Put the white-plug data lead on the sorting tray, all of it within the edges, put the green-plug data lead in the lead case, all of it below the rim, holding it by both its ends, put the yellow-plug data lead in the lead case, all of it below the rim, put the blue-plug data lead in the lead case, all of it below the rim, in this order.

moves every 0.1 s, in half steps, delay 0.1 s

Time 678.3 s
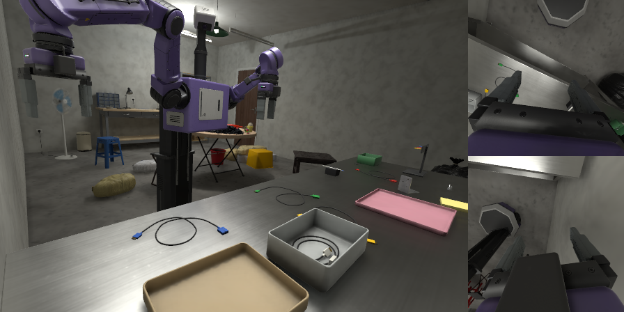C513 R406515382500600500449500414094e444439454 L535514482500600500550500586094e541457566

hold
R502500500
R510504499502498502500
R525508494
R545516492506494503500e512506496
R569522488509492507500e513508494
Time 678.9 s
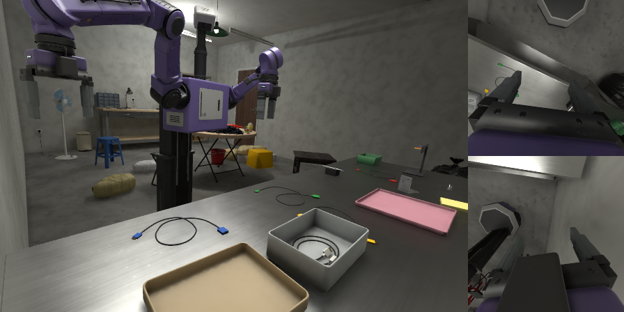C513 R409516381499600501450501413094e445440454 L535514482500600500550500587094e541457566

R591530485513490508500e519512491
R611538485514486510500e525516490
R632544488514484512500e531518490
R652550493514482514500e535522489
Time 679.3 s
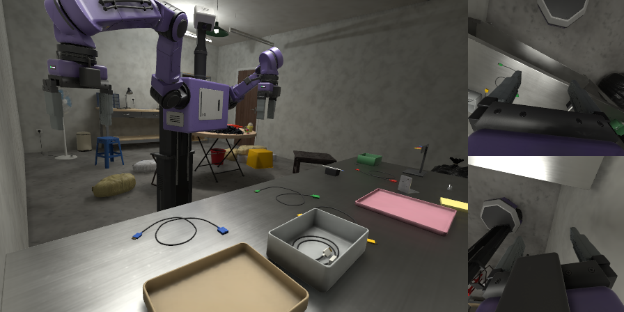C513 R424521379494599508456505410094e449442452 L535514482500600500550500587094e541457566

R671554498512480516500e539524491
R687556508510480517500e543528490
R698558519508478517500e545530492
R710558531504478516500e547532491
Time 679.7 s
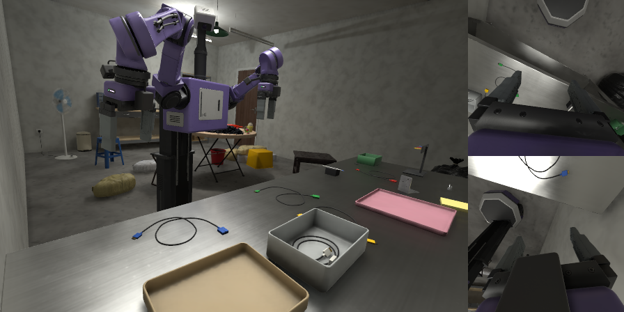C513 R452530380483598513465507406094e455446451 L535514482500600500550500587094e541457566

R718556546500478512500e548532493
R724550560497478508500e548534497
R724544574493480505500e546534500
R722536586492482499500e546534500
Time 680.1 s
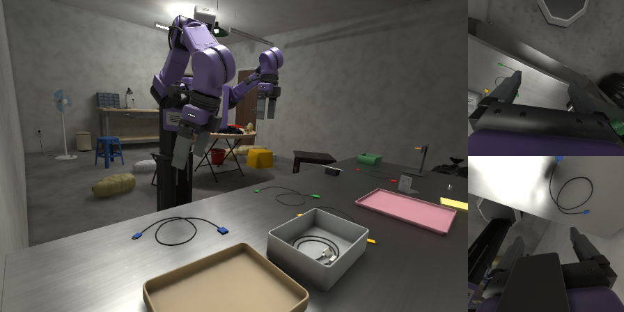C513 R490539390474596509478504403094e463452450 L535514482500600500550500587094e541457566

R717526597489486493500e543532502
R708516604488490489500e541532502
R697506610490494485500e537534503
R681496610491498481500e533530503
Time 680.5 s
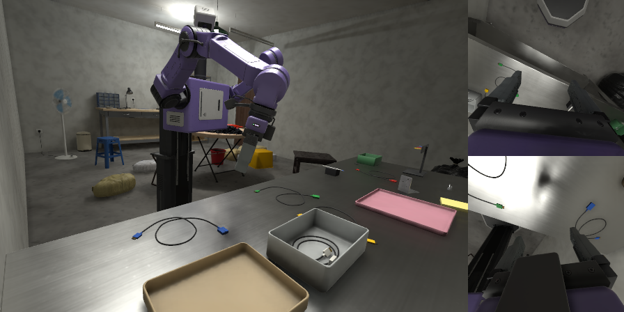C513 R522542406478597502483499401094e470457451 L535514482500600500550500587094e541457566

R665486608493500479500e529528504
R648478603495502477500e525524505
R628474595497504476500e521520505
R609472584497506476500e517516504
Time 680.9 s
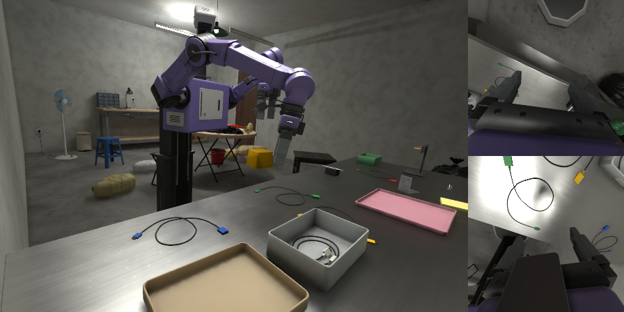C513 R545539422489599500482498402094e475461452 L535514482500600500550500587094e541457566

R591472572499508480500e515516504
R573474558499508482500e512514502
R555478545502508486500e508510501
R539484531e506508503
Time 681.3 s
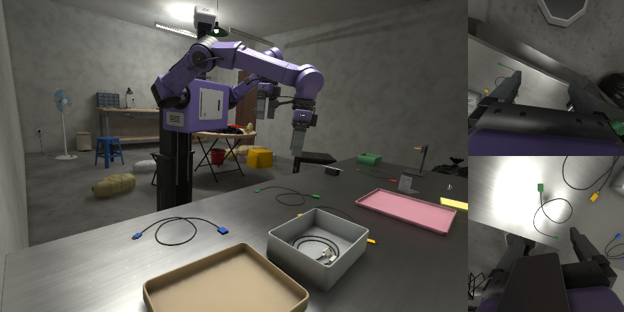C513 R555535430497600499478499402094e477463452 L535514482500600500550500587094e541457566

R523490519e500506500
Re500504500
R505498503500500498500
hold
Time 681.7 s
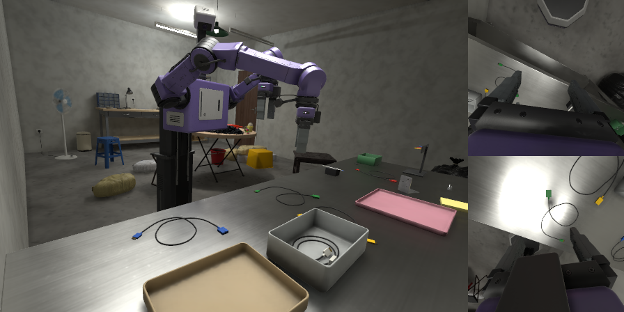C513 R558534433500600500477500403094e478464452 L535514482500600500550500587094e541457566

hold
hold
B500500499
B500500492
B500500478
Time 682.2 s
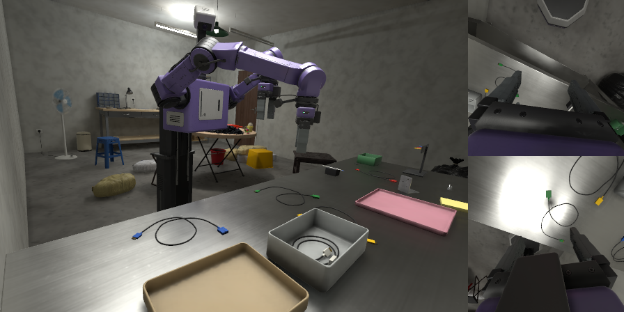C513 R557534431500600500476500403094e477464452 L534514481500600500551500586094e541457565

R496498499 B500500461
L495500497 B500500446
R493500495 B500500435
R495500497 B500500428
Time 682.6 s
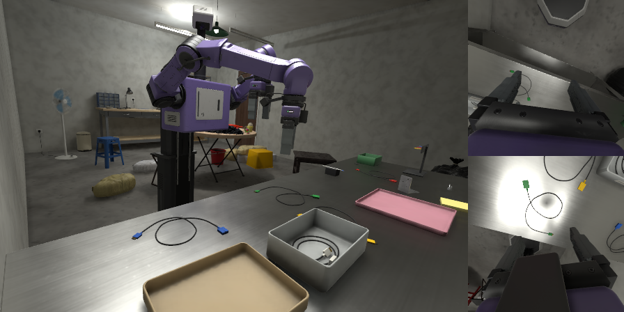C513 R538534417500600500463500407094e461464449 L522514470500600500562500578094e541457552

B500500426
L498498500 B500500428
B500500433
B500500442
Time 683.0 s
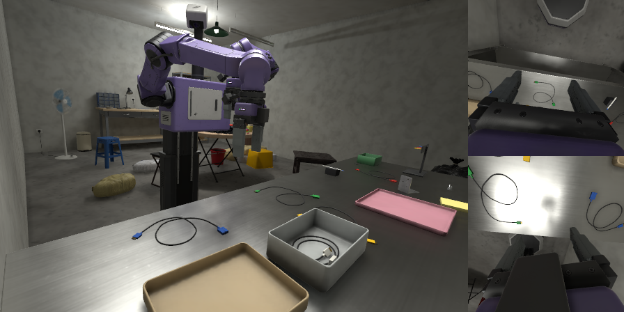C513 R506534401500600500444500417094e438464448 L502514456500600500577500564094e537457532

L500500502 B500500454
B500500470
R505500503 L505500503 B500500486
R506500503 L506500503 B505500497
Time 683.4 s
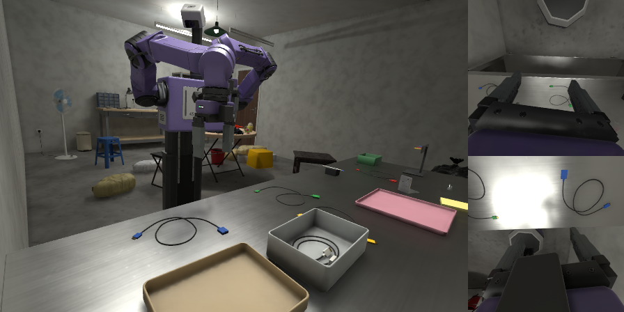C513 R490534396500600500437500423094e427464449 L491514451501600500583499556094e534457523

B516500501
B529500501
B540500501
B550500500
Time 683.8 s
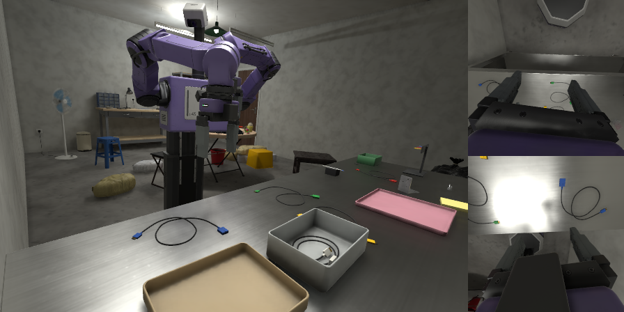C513 R497534389500600500437500423094e433464441 L497514443501600500583500556094e540457515

B558500500
R502500500 B563500499
L502500500 B566500499
B566500499
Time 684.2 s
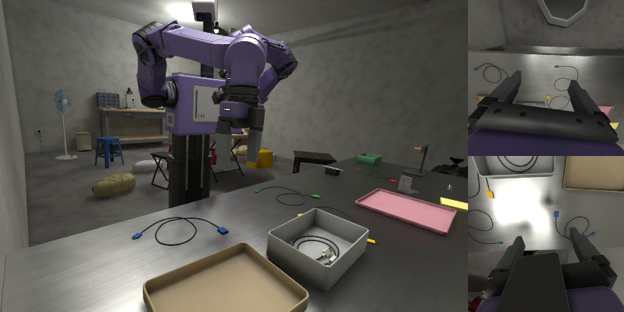C513 R511534367500600500437500423094e447464420 L512514422500600500583500556094e554457494

B564500500
B559500500
B551500500
R499496504 B541500500
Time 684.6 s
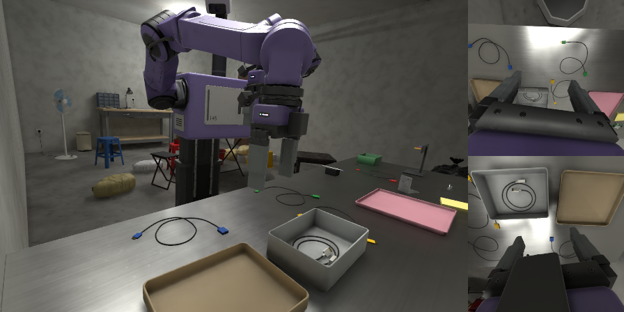C513 R525535346500600500436500423094e461464399 L526514400500600500583500556094e568457473

B530500500
B518500500
hold
hold
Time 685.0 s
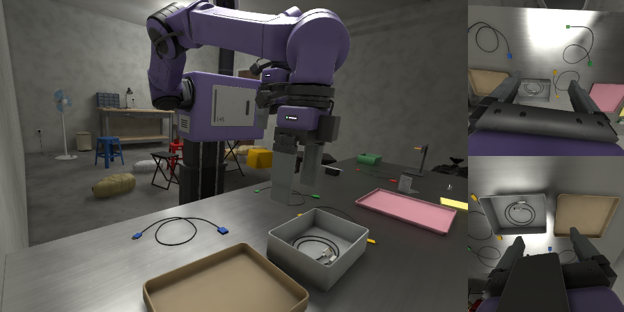C513 R529535338500600500437500423094e466464392 L531514393500600500583500556094e573457466

hold
hold
hold
hold
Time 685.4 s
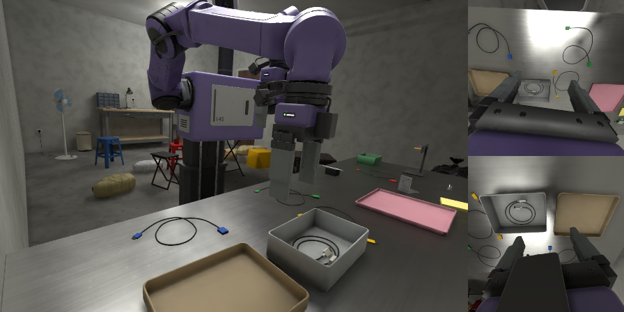C513 R529534339500600500437500423094e466464392 L530514394500600500583500556094e573457466

hold
hold
R510508513500496500493 L505504505500486500500
R523520523500494500479 L513512508500470500494
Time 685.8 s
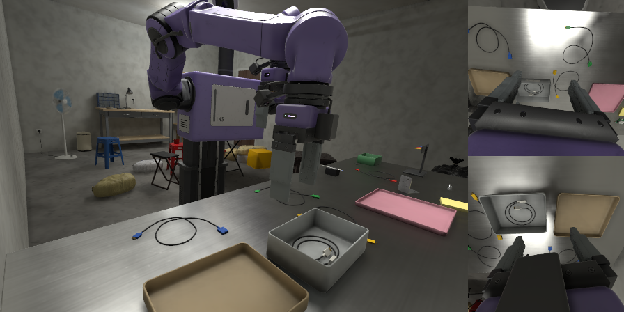C513 R529534340500600500437500422074e466464392 L530514394500600500581500558094e573457466

R544538540500488500500 L524522515500446500500
R560550554500482500485 L531528522500426500492
R574560566500478500500 L536532527500412500500
R579564572500476500485 L538534529500404500496
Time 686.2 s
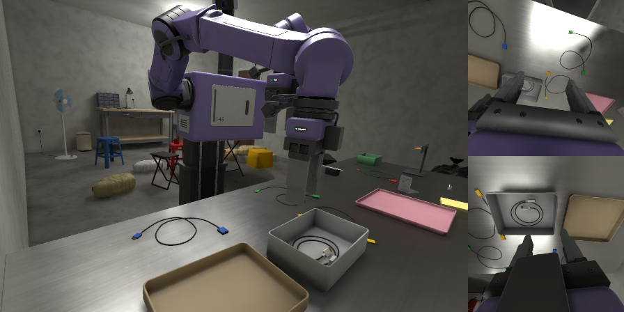C513 R537541346500600500443500418058e470466393 L534518397501600500559500581084e577458468

R581566574500476500500 L538536529500402500500
R576566570500478498494 L538538527500402500496
R565556560500482498500 L538538527500402500500
R551544547500486498500e536526509 L538538527500402500496
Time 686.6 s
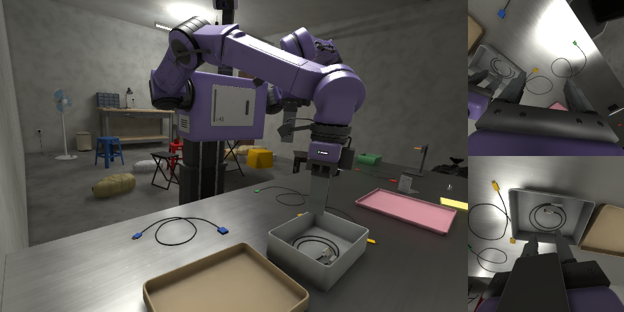C513 R550552358500600500454500411037e479470396 L541524402501600500504500600072e584459472

R530526530e519518503 L538536529500400500500
R516512516 L538536529500400500496
R507504507500498500500 L538536529500400500500
L538538529500402500495
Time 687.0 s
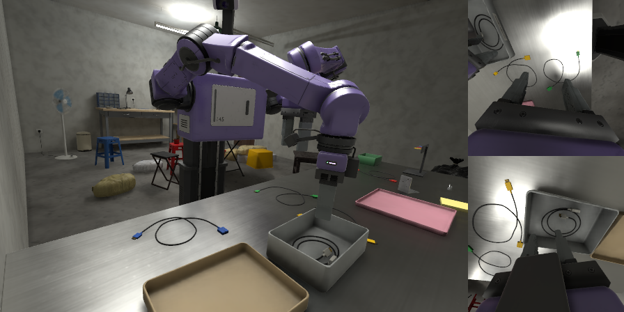C513 R553554361500600500457500410037e481472396 L547530406501600500452500588063e590461475

R500500500 L538538529500402500500e530506526
L538538527500402500496
L538536529500400500500
L538536527500400500496
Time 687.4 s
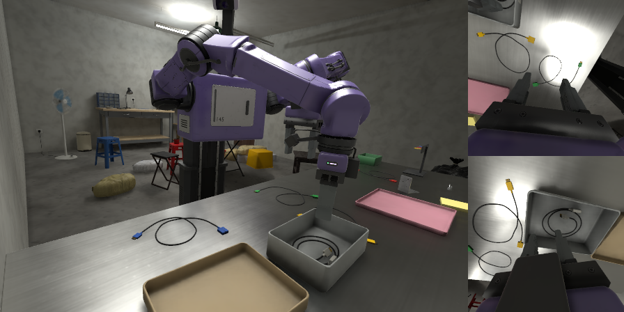C513 R553554361500600500457500410037e481472396 L553536410500600500414500551055e595462480

L540536529500400500500
L540538529500402500496
L540536529500402502500
L538536527500402500496
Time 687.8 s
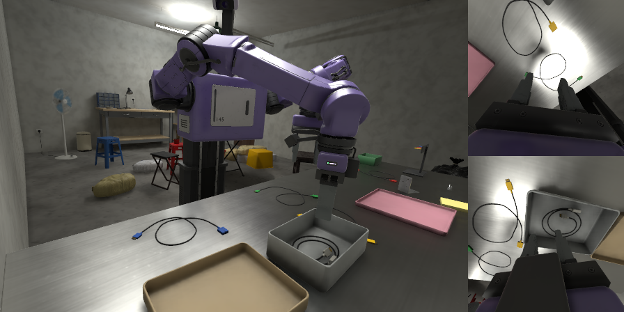C513 R553554361500600500457500410037e481472396 L559542415500600500400500501047e599464484

L538536527500402500500
L538538527502402500496
L538538529500400500500
L538538529500400500496
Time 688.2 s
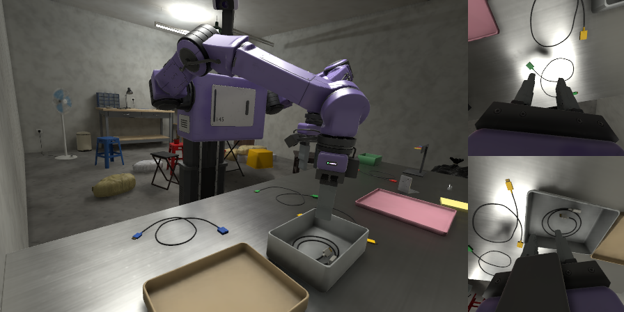C513 R553554361500600500457500410037e481472396 L565548419500600500413500450039e604467488

L538536529500402500500
L538534527500406500500
L532530524500418500500
L525524519500434500500
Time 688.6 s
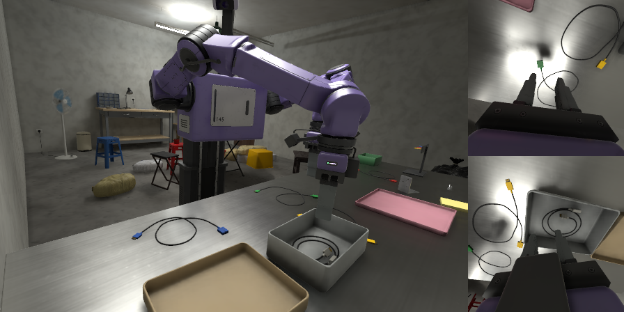C513 R553554361500600500457500410037e481472396 L570552423500600500443500418039e607470493

L516516512500458500500
L509508507502478500497
L504502501502492500497
hold
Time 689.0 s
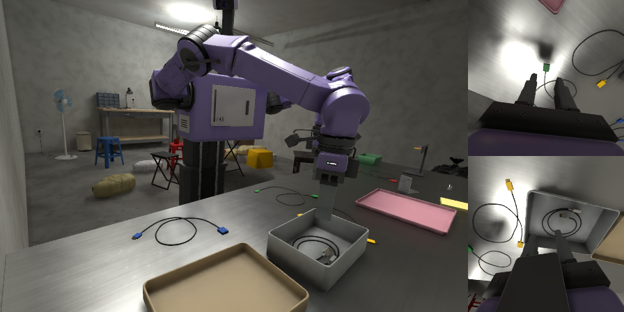C513 R553554361500600500457500410037e481472396 L572554424500600500459500409036e608471494

L500500500500500500500
hold
hold
hold
R500522500
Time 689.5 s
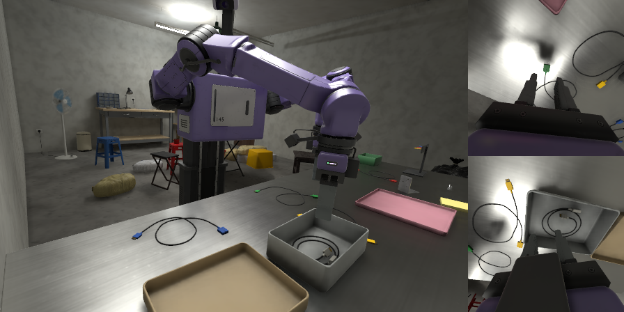C513 R553554361500600500457500410037e481472396 L572554424500600500459500409036e608471494

R500544500500498500500
R500566498
R502574498
R500572498
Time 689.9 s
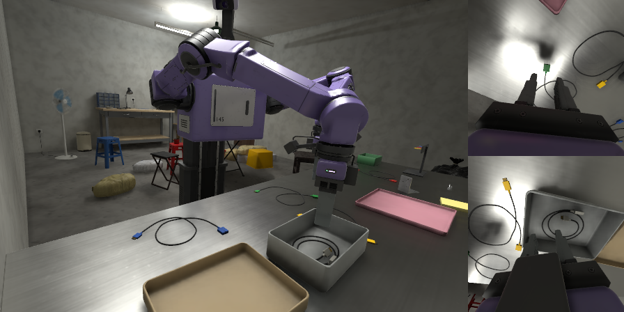C513 R553562361500600500458500409037e483477396 L572554424500600500459500409036e608471494

R500560500
R500538500
hold
R500508500
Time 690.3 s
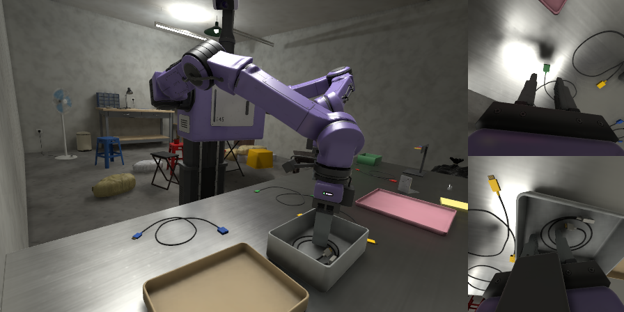C513 R553570361500600500458500409037e484481396 L572554424500600500459500409036e608471494

hold
hold
R500502500
R500500500500498500463
hold
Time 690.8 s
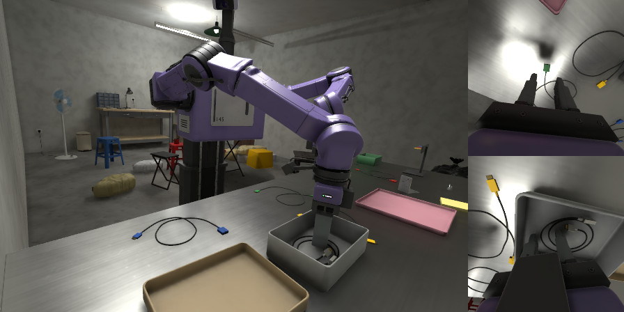C513 R553570361500600500458500409037e484481396 L572554424500600500459500409036e608471494

hold
R500500500500500500500
R500496500
R500478500
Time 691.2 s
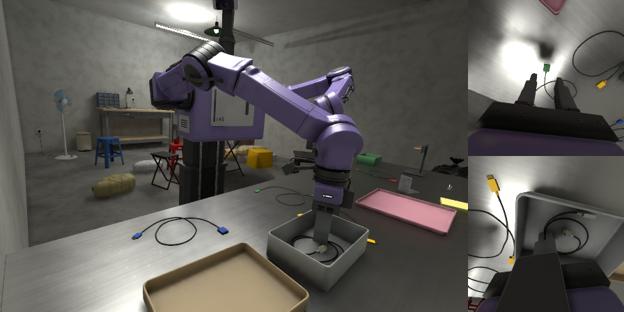C513 R553570361500600500458500409003e484481396 L572554424500600500459500409036e608471494

R500454500
R500418500
R500390500e478446505
R498368502e475440506
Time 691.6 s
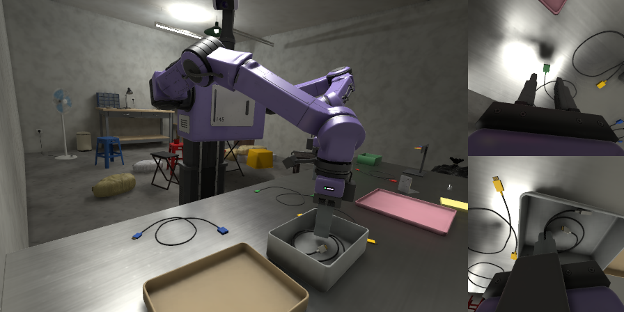C513 R553562361500600500458500409003e483475396 L572554424500600500459500409036e608471494

R498358500
R493354495500496500500
R486358486500488500500
R462380463500470500500
